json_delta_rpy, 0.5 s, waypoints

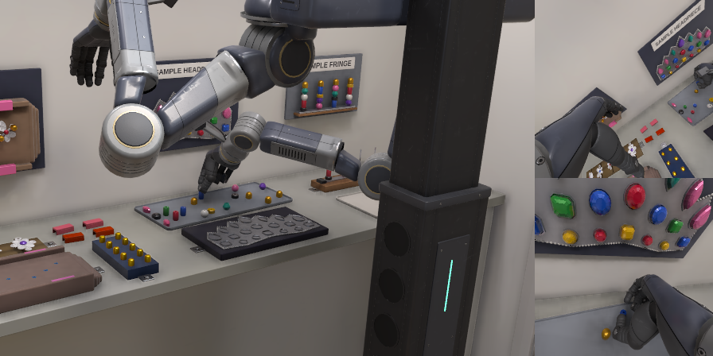R 513 103 849, 24 34 -91, 87 -48 5, 12, tips 18 28 107, 17 66 108, 7 44 74, -10 40 66, -21 39 60. L 355 402 1149, 0 0 -100, -100 0 0, 96, tips 15 12 123, 21 -106 124, 4 -106 125, -13 -107 122, -28 -104 102. Base. Camera -941 947 1434, 77 -55 -31, -57 -82 6

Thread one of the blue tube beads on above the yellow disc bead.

{"right": {"position": {"x": 0.3, "y": -2.2, "z": -16.5}, "rotation": {"roll": -0.1, "pitch": 0.1, "yaw": -0.5}, "thumb": {"thumb_x": 0.1, "thumb_y": -0.7, "thumb_z": -0.1}, "index": {"index_x": 0.0, "index_y": -0.1, "index_z": 0.0}, "middle": {"middle_x": 0.0, "middle_y": 0.1, "middle_z": -0.5}, "ring": {"ring_x": 0.0, "ring_y": -0.1, "ring_z": -0.3}, "little": {"little_x": 0.0, "little_y": -0.1, "little_z": -0.5}}, "left": {"position": {"x": 0.0, "y": 0.1, "z": -0.1}}}
